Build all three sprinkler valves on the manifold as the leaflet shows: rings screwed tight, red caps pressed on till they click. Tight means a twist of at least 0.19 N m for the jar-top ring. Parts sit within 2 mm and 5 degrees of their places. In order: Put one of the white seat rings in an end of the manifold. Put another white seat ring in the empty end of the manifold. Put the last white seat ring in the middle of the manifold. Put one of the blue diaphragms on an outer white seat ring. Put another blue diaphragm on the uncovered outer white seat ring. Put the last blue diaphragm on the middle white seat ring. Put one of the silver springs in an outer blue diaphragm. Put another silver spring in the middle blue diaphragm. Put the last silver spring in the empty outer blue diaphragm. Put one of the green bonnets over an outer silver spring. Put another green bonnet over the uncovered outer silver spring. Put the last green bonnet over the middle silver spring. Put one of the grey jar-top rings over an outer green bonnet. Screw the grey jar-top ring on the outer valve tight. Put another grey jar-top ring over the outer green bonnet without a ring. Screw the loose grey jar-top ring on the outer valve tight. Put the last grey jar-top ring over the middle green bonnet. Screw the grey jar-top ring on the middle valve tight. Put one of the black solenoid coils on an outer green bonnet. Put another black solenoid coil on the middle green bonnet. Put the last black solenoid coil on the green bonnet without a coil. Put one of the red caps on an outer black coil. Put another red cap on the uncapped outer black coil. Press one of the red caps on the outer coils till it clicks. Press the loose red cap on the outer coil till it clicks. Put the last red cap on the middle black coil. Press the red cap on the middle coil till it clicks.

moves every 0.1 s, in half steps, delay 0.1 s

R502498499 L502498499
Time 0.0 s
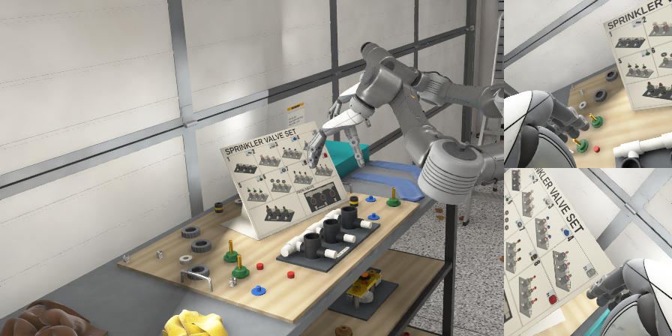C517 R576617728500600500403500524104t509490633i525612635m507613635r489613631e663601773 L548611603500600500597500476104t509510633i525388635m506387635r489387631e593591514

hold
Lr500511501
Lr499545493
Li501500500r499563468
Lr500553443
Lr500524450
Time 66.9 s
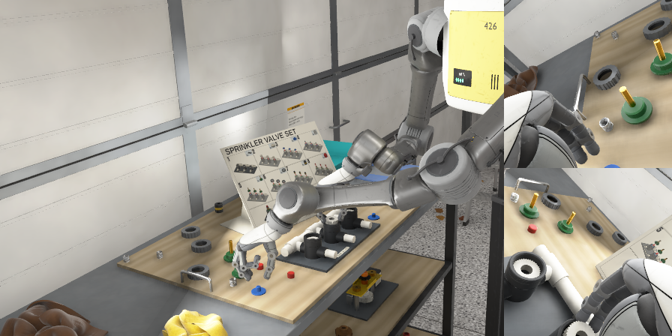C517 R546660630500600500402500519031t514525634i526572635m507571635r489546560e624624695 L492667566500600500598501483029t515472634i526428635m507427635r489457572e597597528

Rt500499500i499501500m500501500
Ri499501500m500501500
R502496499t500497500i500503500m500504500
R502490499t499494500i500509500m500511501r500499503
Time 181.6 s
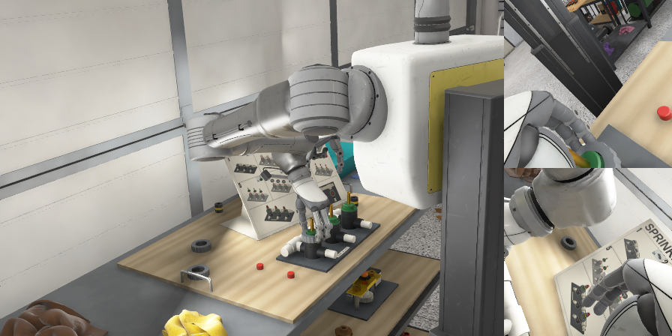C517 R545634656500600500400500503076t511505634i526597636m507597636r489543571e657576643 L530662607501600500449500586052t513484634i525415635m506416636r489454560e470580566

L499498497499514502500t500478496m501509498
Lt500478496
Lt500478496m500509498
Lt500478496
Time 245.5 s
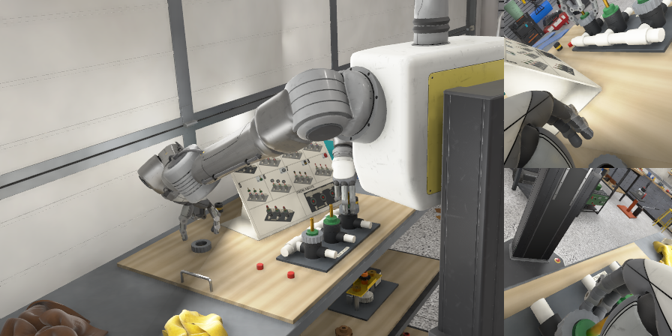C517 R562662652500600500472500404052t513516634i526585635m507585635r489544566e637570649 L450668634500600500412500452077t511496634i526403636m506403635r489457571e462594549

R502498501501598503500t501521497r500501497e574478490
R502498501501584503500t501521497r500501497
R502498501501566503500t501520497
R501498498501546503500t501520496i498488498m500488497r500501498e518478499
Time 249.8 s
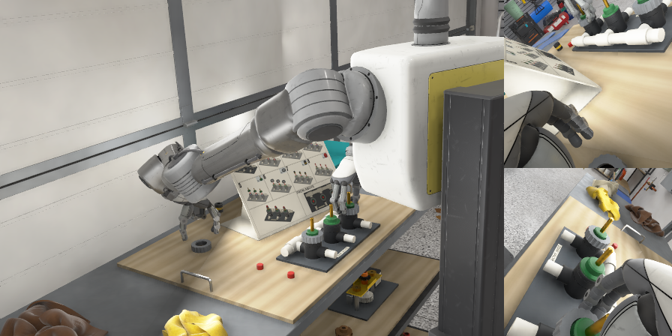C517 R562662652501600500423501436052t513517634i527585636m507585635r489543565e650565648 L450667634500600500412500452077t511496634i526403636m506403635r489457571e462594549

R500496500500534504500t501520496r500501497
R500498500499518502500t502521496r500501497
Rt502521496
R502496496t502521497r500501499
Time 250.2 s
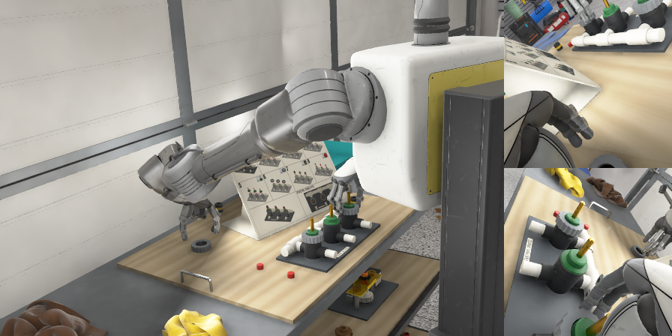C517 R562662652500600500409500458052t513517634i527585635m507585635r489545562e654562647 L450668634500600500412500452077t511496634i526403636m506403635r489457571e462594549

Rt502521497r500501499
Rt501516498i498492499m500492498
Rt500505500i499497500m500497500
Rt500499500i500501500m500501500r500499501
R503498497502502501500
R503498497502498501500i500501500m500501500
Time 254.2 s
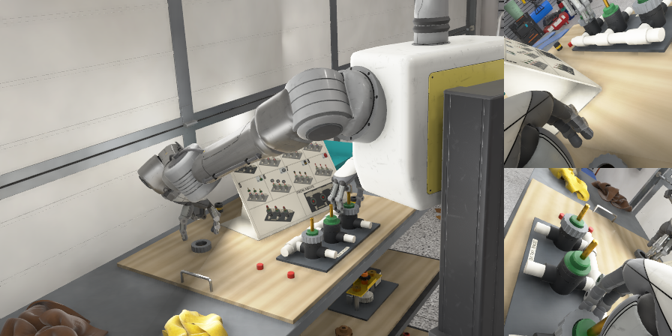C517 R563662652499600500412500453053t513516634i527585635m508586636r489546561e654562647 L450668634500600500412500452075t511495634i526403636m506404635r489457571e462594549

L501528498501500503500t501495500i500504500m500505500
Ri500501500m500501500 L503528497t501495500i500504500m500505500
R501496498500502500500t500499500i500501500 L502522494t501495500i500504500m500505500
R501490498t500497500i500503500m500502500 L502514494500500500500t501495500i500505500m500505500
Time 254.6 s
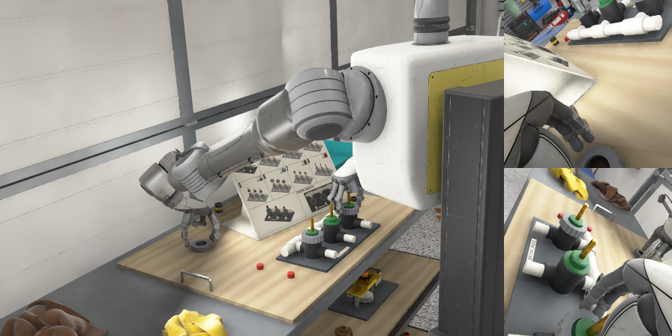C517 R563662652499600500411500454056t513515634i527587635m508588636r489545561e654562647 L450674634499600500412500452062t512488634i525409636m506410635r489457571e466594553

R501476498t499496500i500504500m500504500 L502506496t501496500i500505500m500505500
R500458496m500504499 Lt501496500i500505500m500505500
R500440496i499501500m500502500r500500503 Lt500501500i500505500m501500500
R501432498m499499500r500499506e508460501 Lt500497500i500501500m500502500
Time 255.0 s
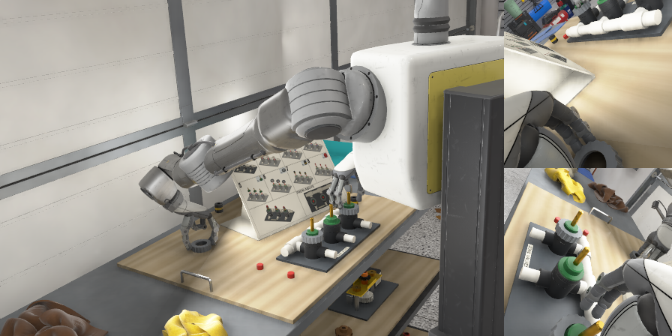C517 R563656652499600500411499455064t512511634i527591635m508592636r489545561e655559647 L450676635500600500412500452055t513485634i526414636m506415636r489457571e469592558

R500448500i499499500r500499508 Lt501489499i500504499m500505498r500500498
R498472504r500499506 Lt501480498i499507499m500509498r500500497
R498502521r500500504 Lt501479497i499509499m500510498r500500497
R497524542i499500500r500500502 Lt501479497i499510499m500511498r500500497
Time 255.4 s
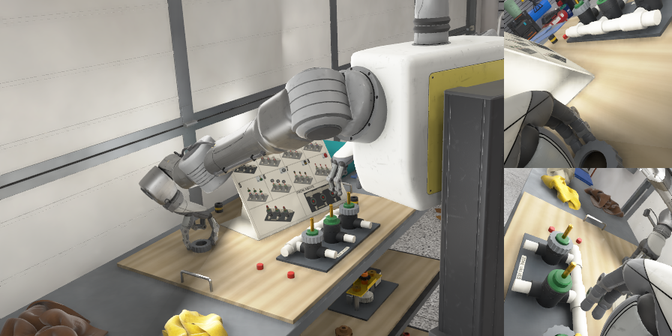C517 R562647653499600500411499455063t512511634i526590635m507591636r489544569e657553647 L450676635499600500412500452052t513484634i526415635m507416635r489457569e469592558

R495532559t500501500r500500502 Lt501479497i499511499r500500497
R493526569 L505494493t501479497r500500497
R491514577 L503484493500498500500t501479497r500499497
R495506583503498499500e451530507 L507474490500496500500t501479496r500499497
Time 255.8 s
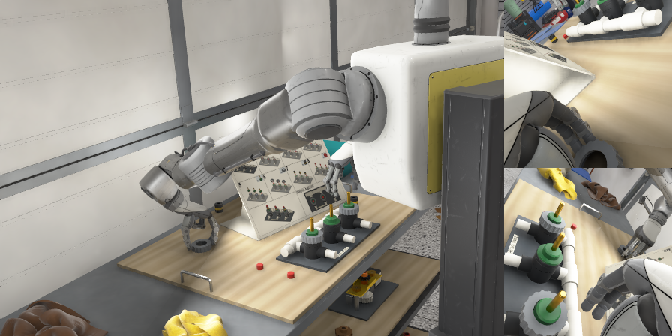C517 R561653667499600499411499454063t512511634i525590635m507591636r489544571e653560648 L450676635499600500412499452052t513484634i526415635m507416635r489456565e469593557

R502500583e449524509 L515470485500492500500t501479496r500499497
R508498579e455522505 L526476480500488500500t501479496r500499497
R519500569e459524504 L538486477503482499500t501479496
R526504561 L553494473503474499500t501479496r500499498
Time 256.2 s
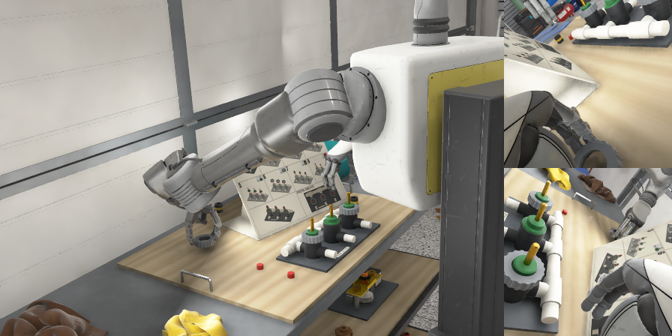C517 R562654684500600500411499454063t512512634i525590635m507591636r489544571e645565649 L453671633498600499416498446052t513484634i526415636m507416635r489455561e461599545

R535514552502502501500 L573504466501466498500t501479496r500498499
R538522544 L585508464501460498500t501479497
R539530536 L588506468501458498500t501479497
R535536526501502498500 L583502472501458498500t501479496
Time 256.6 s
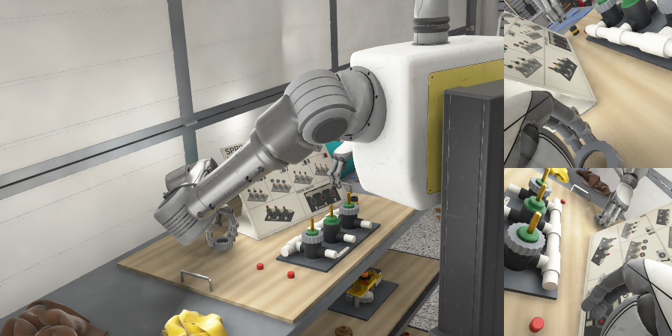C517 R568657694499600500411499454063t512512634i525590635m507591636r489544571e641570649 L466672627499600499429499429052t513484634i526415636m507416635r489453560e458609526

R524534515 L579498477503460499500t501479496
R513528505 L575492482503462499500t501479496
R507514499 L573486486501462498500t501479496
L571480491500460500500t501479497
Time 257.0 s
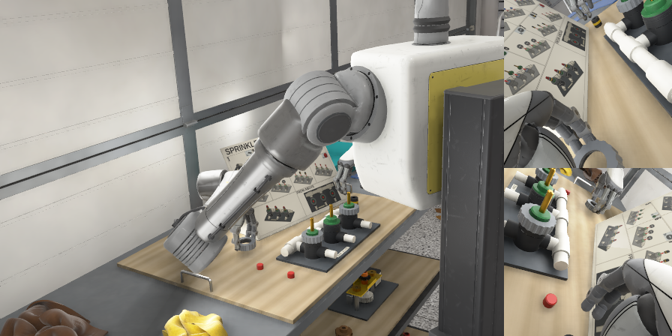C517 R573664698499600500411499455063t512512634i525590635m507591636r489544571e637575647 L483671623499600500453500412052t513484634i526415636m507416635r489453560e464620514

R501496498 L570474493500460500500t501479497
L571470497500460500500t501479497
L574466501500456500500t501479496
L578458505501452503500t501479496
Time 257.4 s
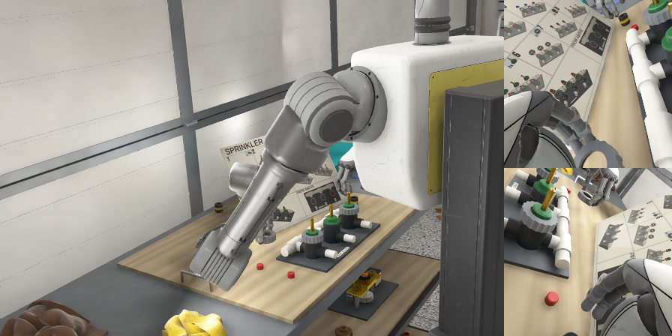C517 R574665699500600500411500455063t512512634i525590635m507591636r489544571e637576647 L497666621500600500480500402052t513484634i526415636m507416635r489453560e476630512

L581450508499450502500t501479496
L586446513499448502500t501479496e581518560
L589444516499446502500t501479497e552496577
L587444520499448502500t501479497e528476592
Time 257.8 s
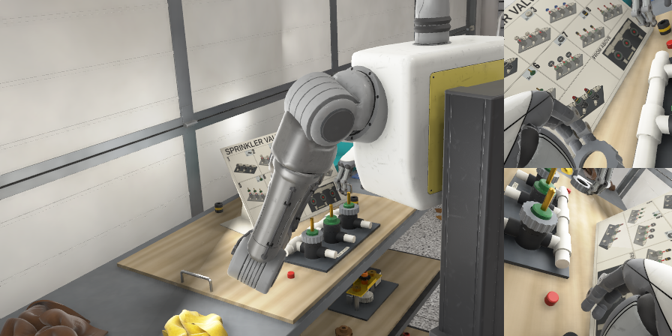C517 R574665699500600500411500455063t512512634i525590635m507591636r489544571e637576647 L514656623500600500516500401052t513484634i526415636m507416635r489453560e494637519

L584446523500452500500t501479496e520462602
L579450523497456501500t501479496e536462600
L572460520497466501500t501479496e555472580
L561472515497474501500t501479496e563482557
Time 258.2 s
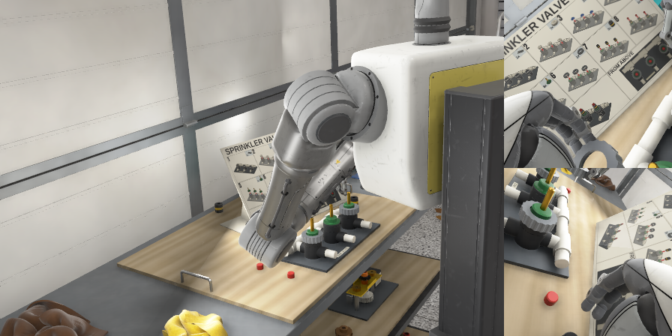C517 R574665699500600500411500455063t512512634i525590635m507591636r489544571e637576647 L533644629500600501553501415052t513484634i526415636m507416635r489453560e500632537

L544488510499482502500t501479497e548490536
L525498506500488500500t501479497
L510504502t501479497
L503500499t501479496
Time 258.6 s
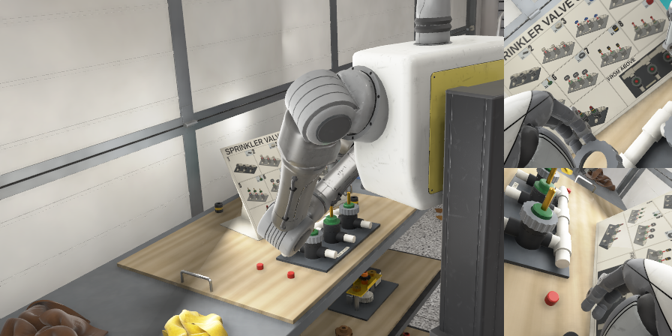C517 R574665699500600500411500455063t512512634i525590635m507591636r489544571e637576647 L541643631500600500563500422052t513484634i526415636m507416635r489453560e510629545

Lt501479496
Lt501479496
Lt501479496
Lt501479497
L497500497t501479497
R498496495 L494502498t501479497
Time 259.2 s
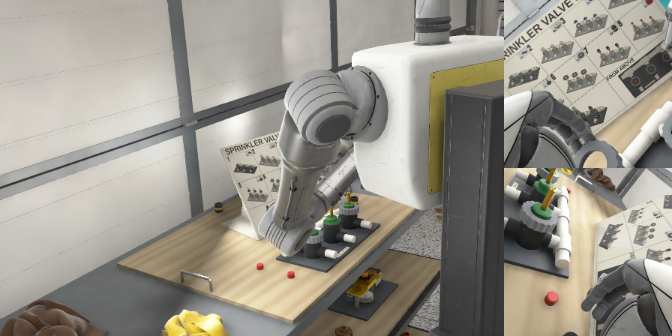C517 R574665699500600500411500455063t512512634i525590635m507591636r489544571e637576647 L542643631500600500563500422052t513484634i526415636m507416635r489453560e511629546

Lt501479496
Lt501479496
Lt501479496
Lt501479496
L502498496t501479497
L513504490t501479497
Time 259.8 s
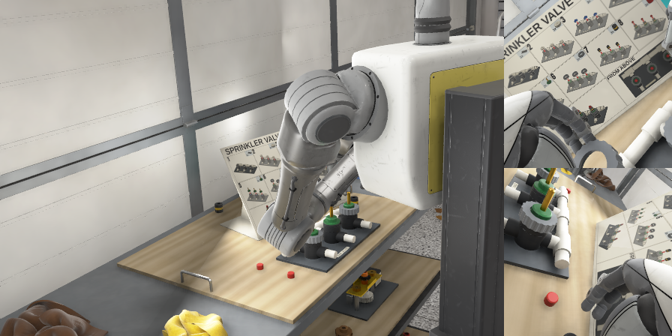C517 R574665699500600500411500455063t512512634i525590635m507591636r489544571e637576647 L541643631500600500563500422052t513484634i526415636m507416635r489453560e511630545

L523512486t501479497
L523524486t501479496
L517534490t501479496
L508540492t501479496
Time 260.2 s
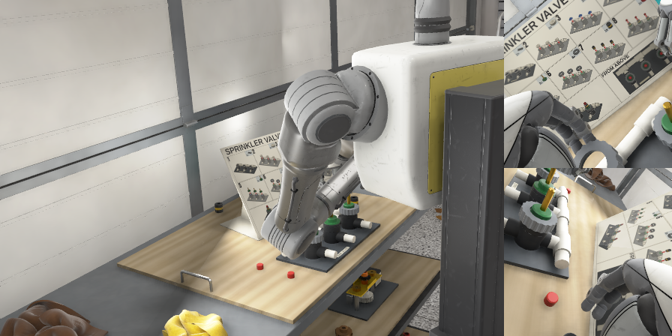C517 R574665699500600500411500455063t512512634i525590635m507591636r489544571e637576647 L545646630500600500563500422052t513484634i526415636m507416635r489453560e513631544

L502542494t501479497
L499536497t501479497
L499528497t501479497
L499520497t501479496e494500498
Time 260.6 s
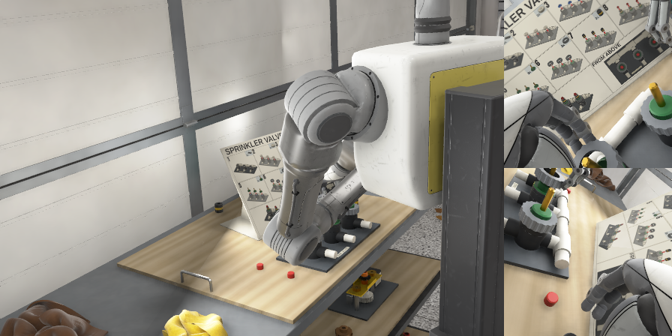C517 R574665699500600500411500455063t512512634i525590635m507591636r489544571e637576647 L546655629500600500563500422052t513484634i526415636m507416635r489453560e514633541

L499516497t501479496e494498499
L499512497t501479496e496500500
L499512497t500479497
L499506497t500479497
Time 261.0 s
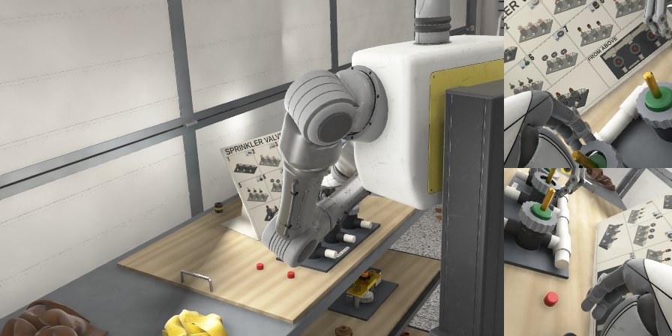C517 R574665699500600500411500455063t512512634i525590635m507591636r489544571e637576647 L546659629500600500563500422052t513484634i526415636m507416635r489453560e513634539

Lt500479496
Lt500479496
Lt500479496i498511498
L499498497500502500500t500479496
L499498497500512500500t500479496
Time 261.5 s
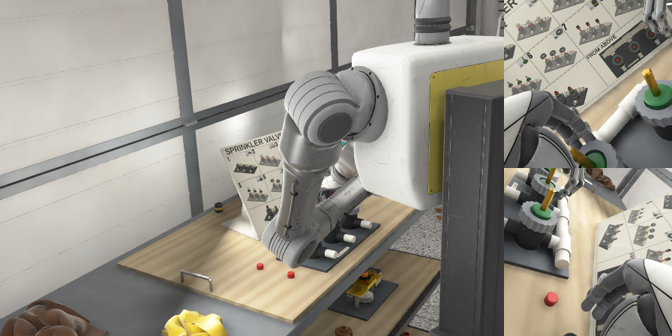C517 R574665699500600500411500455063t512512634i525590635m507591636r489544571e637576647 L546660629500600500563500422052t513483634i526415635m507416635r489453560e513634539

L499498497500524500500t500480497
L499498497502542501500t500479497
L499498497502560501500t500479497e426484490
L499498497501582498500t500479496i499511499
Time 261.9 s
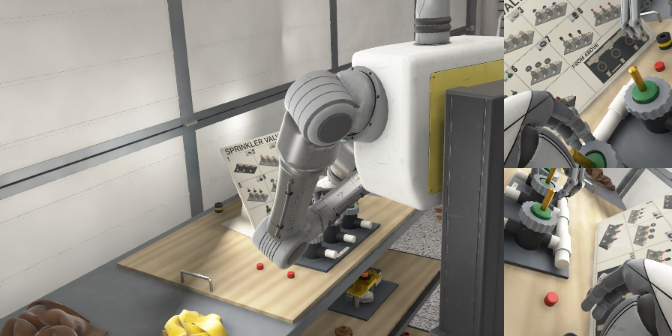C517 R574665699500600500411500455063t512512634i525590635m507591636r489544571e637576647 L546660629499600500544500410052t513483634i525415635m507416635r489453560e507633538

L499498497499600497500t500479496
L499498497501608498500t500479496e381436510
L499498497501610498500t500480496
L501498498499610497500t500480496
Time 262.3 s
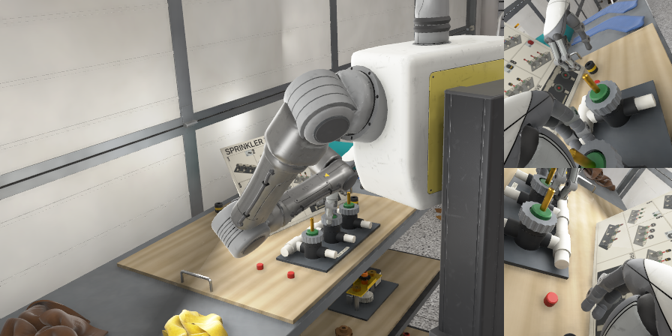C517 R573665699500600500411500455063t512512634i525590635m507591636r489544571e637576647 L546660630498600500475500403052t513483634i525414635m506415636r489453560e486625538

L502500496499608497500t500480496
L500500496499608497500t500480497
L500500496499608497500t499480497m501511498e477386584
L499500497496608498500t499480497
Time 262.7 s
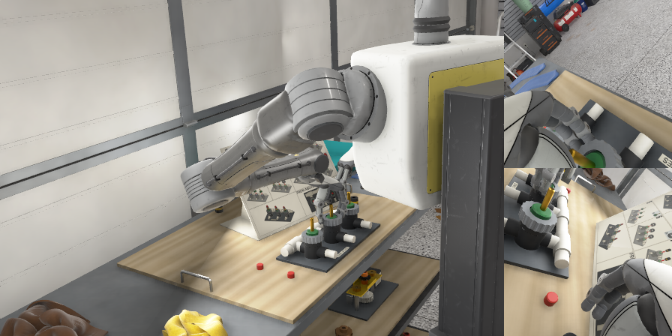C517 R574665699500600500411500455063t512512634i525590635m507591636r489544571e637576647 L546660630498600501414499449052t513483634i525414636m506415635r489453560e469602549

L500498496496608498500t499480497
L500498496496608498500t499480496
L501500494498608499500t499480496
L501498494497608501500t499480496
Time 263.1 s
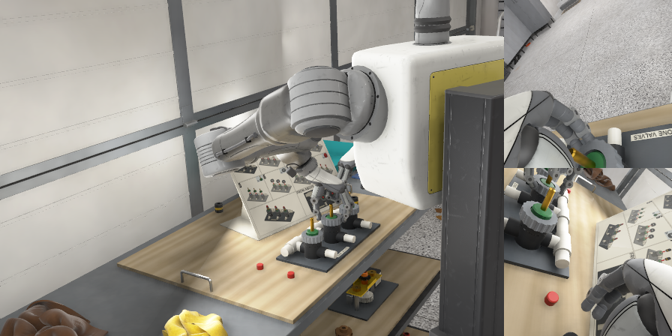C517 R574665699500600500411500455063t512512634i525590635m507591636r489544571e637576647 L546660630500600501403500524052t513483634i525414636m507415636r489453560e476588565

L501500494497608501500t499480496
L501500494499608502500t499480496
L499498493501608503500t499480496
L499498493500608504500t499479496e608464544
